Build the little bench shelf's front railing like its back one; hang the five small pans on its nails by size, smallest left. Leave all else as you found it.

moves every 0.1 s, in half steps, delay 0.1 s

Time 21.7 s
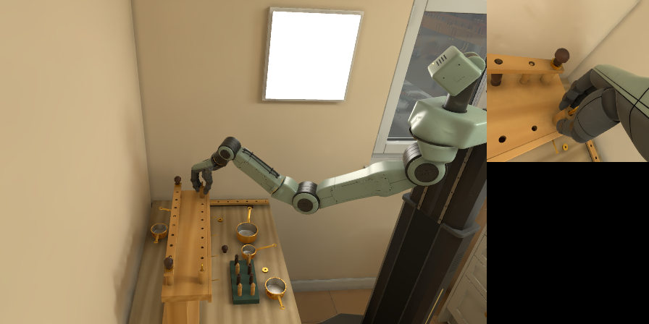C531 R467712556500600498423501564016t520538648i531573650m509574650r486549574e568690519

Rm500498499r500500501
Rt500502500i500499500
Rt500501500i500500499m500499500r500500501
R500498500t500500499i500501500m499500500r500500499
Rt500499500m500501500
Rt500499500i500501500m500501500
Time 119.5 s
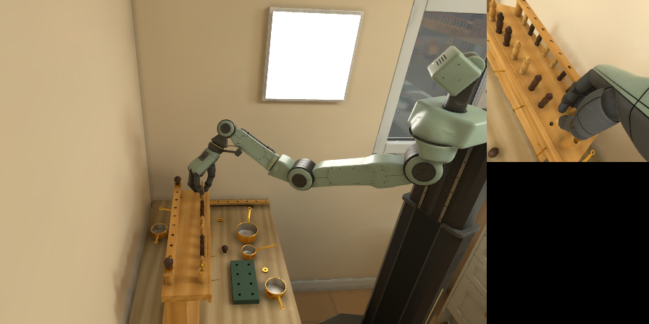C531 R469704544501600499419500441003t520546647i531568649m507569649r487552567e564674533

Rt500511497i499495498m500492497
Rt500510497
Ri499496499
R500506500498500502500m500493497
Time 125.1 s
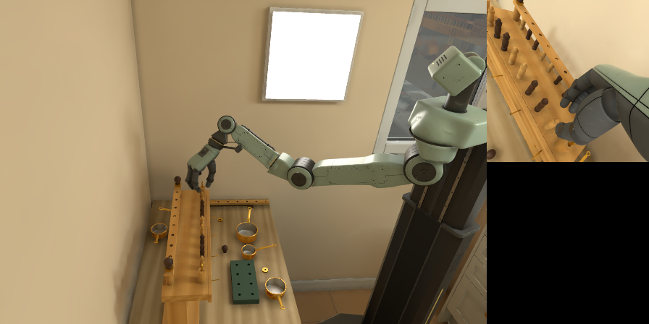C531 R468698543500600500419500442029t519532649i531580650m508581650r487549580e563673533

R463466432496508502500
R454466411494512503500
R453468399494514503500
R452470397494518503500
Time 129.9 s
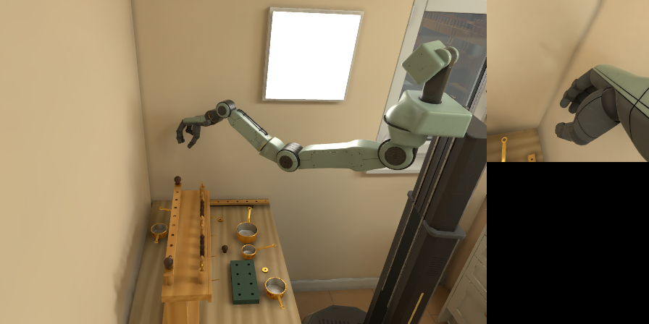C531 R442687612469595494417477551029t519532649i531580650m508581650r487549580e556673565

hold
hold
hold
hold
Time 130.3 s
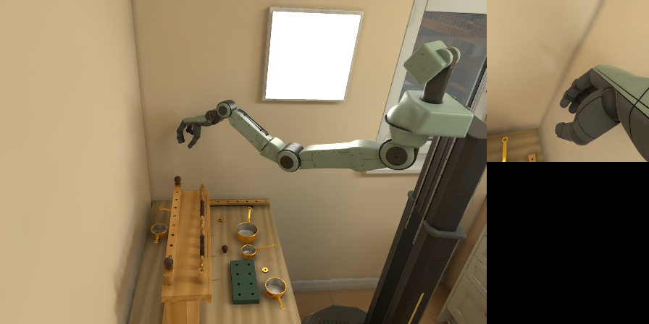C531 R442686611469595494417476551029t519532649i531580650m508581650r487549580e557673564

hold
R510516501499504496500t500497500i500502500m500502500
R518538502497510492500t500495500i500505500m500505500
R529562504496520486500m500504500
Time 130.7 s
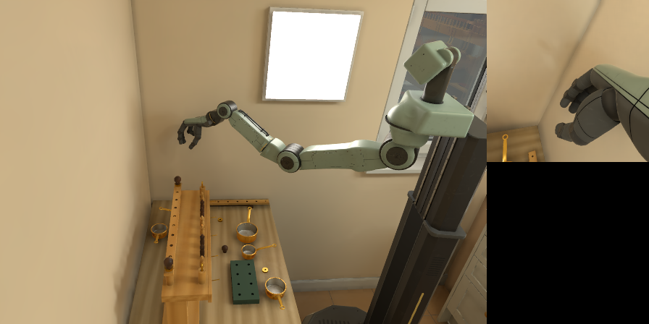C531 R444689611471596494418478553031t519531649i531581650m508582650r487549580e557674564

R539578509495528480500
R547592508495538476500
R553600505495546474500
R556606499495550476500
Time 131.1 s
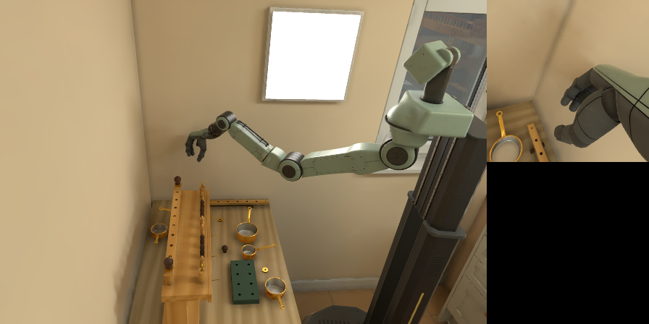C531 R452704613482598495428490569038t519527649i531585650m508585650r487549580e559681560

R556606497496550482500
R557608501498548486500
R556606509501542490500
R557606517503536492500
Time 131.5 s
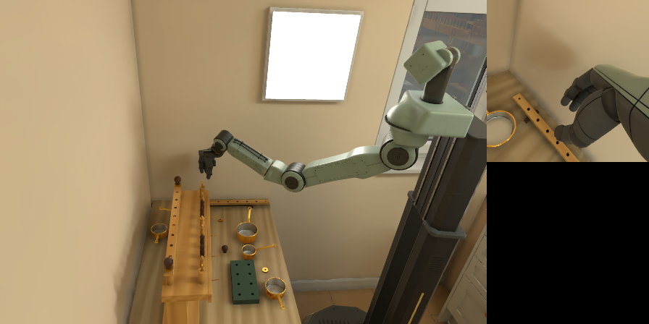C531 R467731613494600496462501592038t519527649i531585650m508585650r487549580e561690554

R558604525505532493500
R558600531507528495500
R554596531510522497500
R546584528508514497500
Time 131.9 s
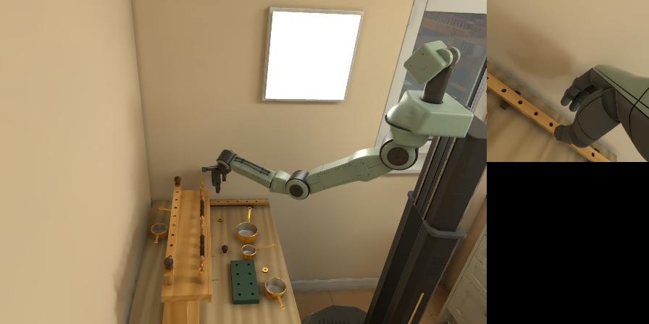C531 R480753619498600501485499599038t519527649i531585650m508585650r487549580e567698552

R537572523506510497500
R520554514
R506540503502502500500
R500520500
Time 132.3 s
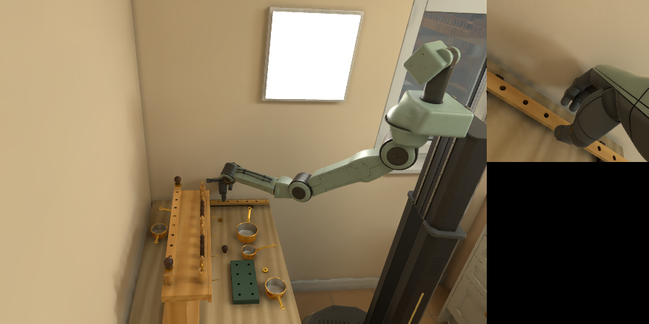C531 R486768624499600504491496599038t519527649i531585650m508585650r487549580e570701553

hold
hold
hold
R500516500
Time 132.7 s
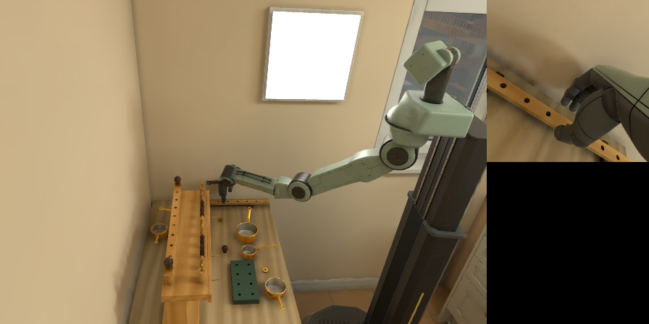C531 R486770624499600505491495599038t519527649i531585650m508585650r487549580e570701553

R500534500t500504500i500498500m500498500
R500536502t500507500i500495500m500495500
R500530502t500507500i500495500m500495500
R502518500502498500500t500506500i500494500m500495500
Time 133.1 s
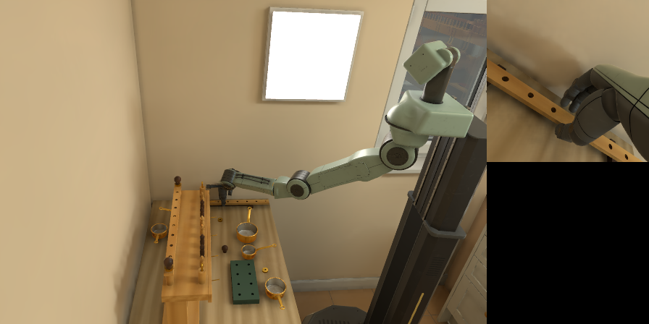C531 R486775624499600505491495599033t519531649i531583650m508583650r487549580e568699553

Rt500505500i500494500m500495500
R500500498500500500500t500500499i500499500m500498500
Rt501513496i499494498m500494498r500500499
Rt503526491i498488496m499489495r500500496
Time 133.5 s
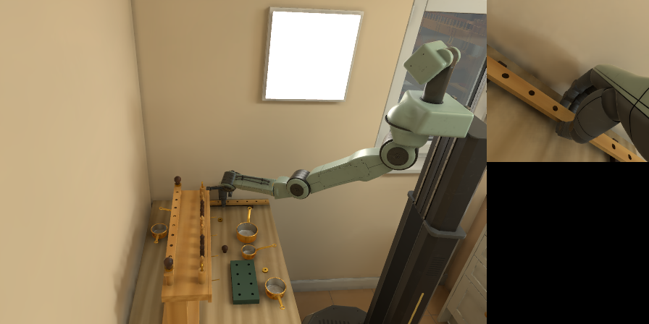C531 R486778624500600505490495599025t519534649i531578650m508579650r487549580e568698554

Rt504536486i497483494m499484493
Rr500500496
Rr500500497
Ri498483494m499484493r500500497
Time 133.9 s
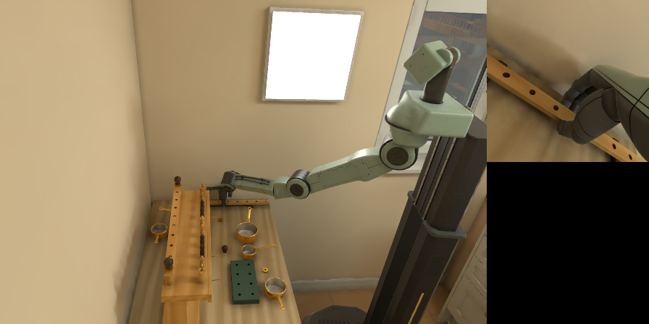C531 R486778624500600505490495599022t519537648i530578650m508578650r487549575e568698554

Rt504533487r500501497
hold
Rr500501497
R500496500
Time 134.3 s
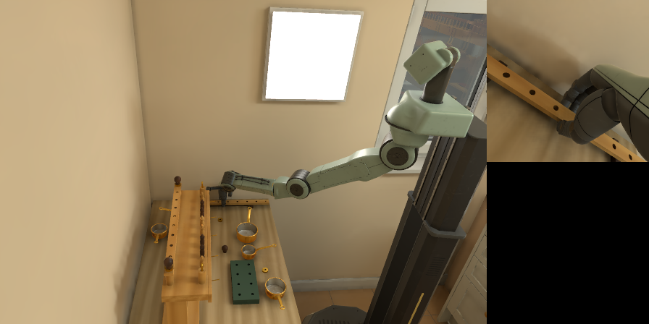C531 R486778624500600505490495599021t519537648i530577650m508578649r487549572e568698554

R500488500r500501497
R500480500
R500476500
R502476500r500501499
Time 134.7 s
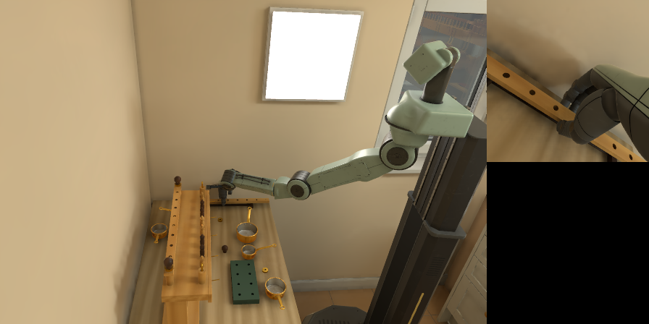C531 R486775624499600505490495599021t519537648i530577650m508578649r487551568e568699553

R500478500
R500480500
R500486500
hold
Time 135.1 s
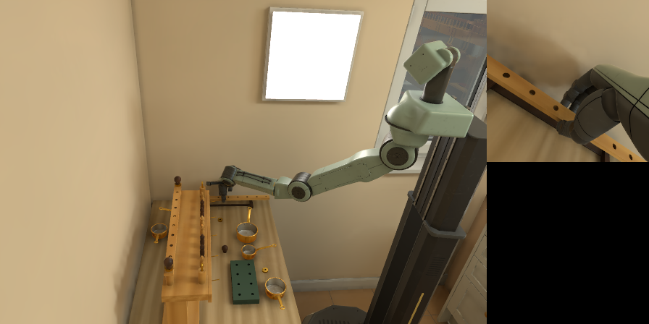C531 R486770624500600505490495599021t519537648i530577650m508578649r487552567e570701553

hold
hold
R496482497500498500500
R489462491500496500500
R475446481498490500500
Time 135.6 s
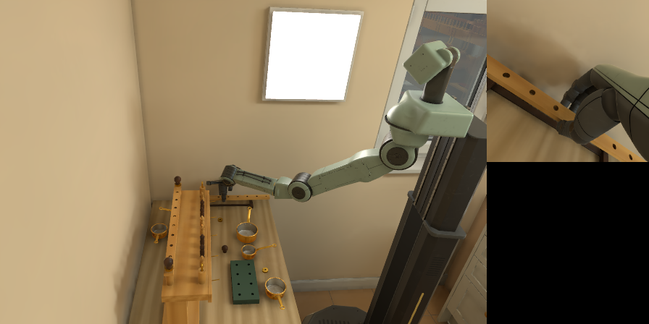C531 R486769624500600505490495599021t519537648i530577650m508578649r487552567e570701552

R462436471498482500500
R453420464498478502500
R449410462496476502500
R451402462497474504500
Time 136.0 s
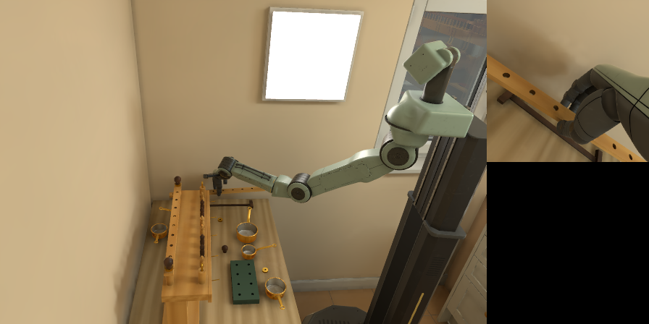C531 R478755618498600504478495597021t519537648i530577650m508578649r487552567e568701550

R457400463499474504500
R463398464499474506500
R467396464499474506500
R473396461501474506500
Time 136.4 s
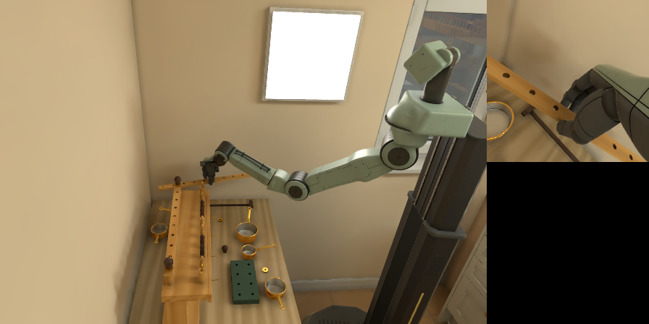C531 R468732609494600502459495591021t519537648i530577650m508578649r487552567e565697549

R476396459501474508500
R482398452501474508500
R487400445501472506500
R492408437503470506500
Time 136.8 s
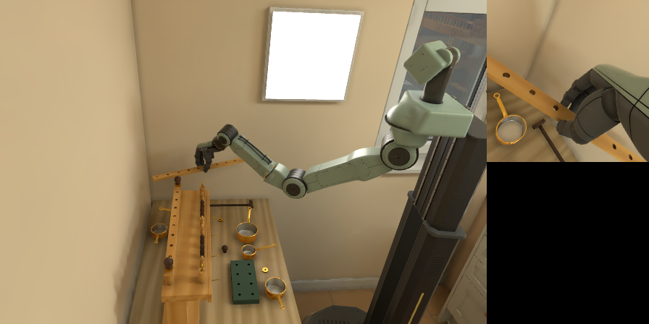C531 R463712601489599502444492583021t519537648i530577650m508578649r487552567e562694548

R495418430503470506500
R498430424502472504500
R499442415502472502500
R500456409502470500500
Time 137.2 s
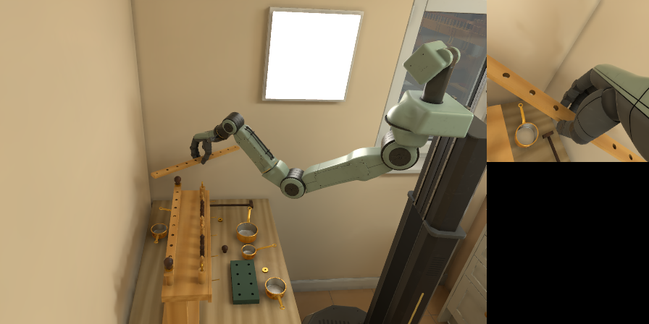C531 R461691585484599502426487566021t519537648i530577650m508578649r487552567e559692545

R502466405502470500500
R505476400502470500500
R507484396502470498500
R508492392501470496500
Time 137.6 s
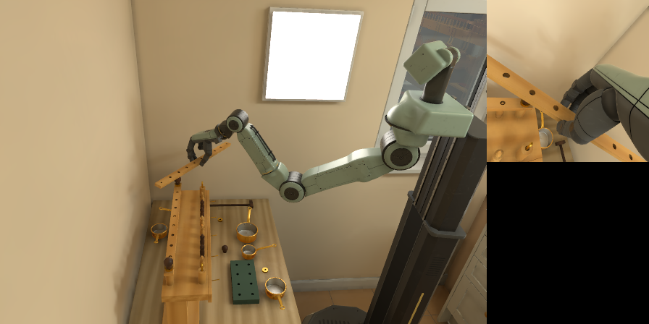C531 R461683564483599501413485547021t519537648i530577650m508578649r487552567e558693539

R510500390501470494500
R512508390501472494500
R516514389501472494500
R518518391501470494500
